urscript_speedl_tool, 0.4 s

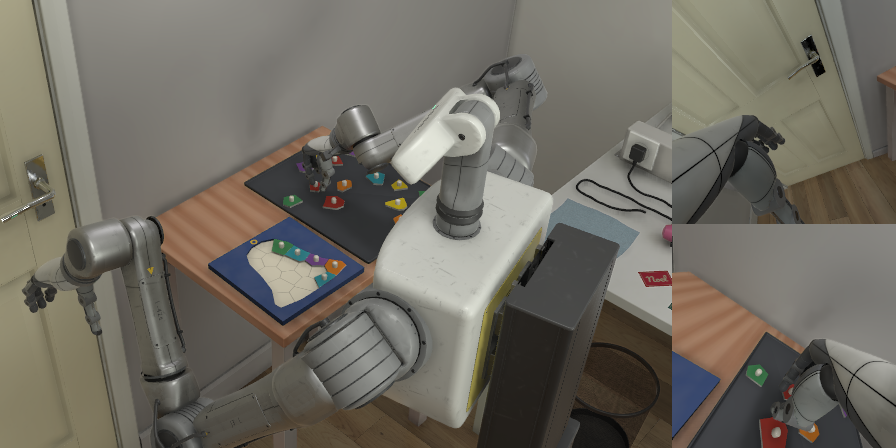R -4 1276 1718, 0 100 -1, -67 1 75, 8, tips 16 33 134, 17 68 135, 7 47 80, -11 44 71. L -416 1117 1118, 0 100 0, 86 0 -51, 104, tips 9 10 133, 25 -112 135, 6 -113 135, -11 -113 131. Base. Camera 1341, 2 63 78, 100 -3 0

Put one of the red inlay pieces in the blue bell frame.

speedl(in_tool([-0.072, 0.106, 0.036, 0.01, 0.00, 0.60]), a=5) # right
rq_move(235) # right
set_thumb([0.000, 0.000, 0.000]) # right
set_index([0.000, 0.000, 0.000]) # right
set_middle([0.000, 0.000, 0.000]) # right
set_ring([0.000, 0.000, 0.000]) # right
speedl(in_tool([0.000, 0.000, 0.000, 0.00, 0.00, 0.00]), a=5) # left
rq_move(0) # left
set_thumb([0.000, 0.000, 0.000]) # left
set_index([0.000, 0.000, 0.000]) # left
set_middle([0.000, 0.000, 0.000]) # left
set_ring([0.000, 0.000, 0.000]) # left
set_base([0.000, 0.000, 0.000])
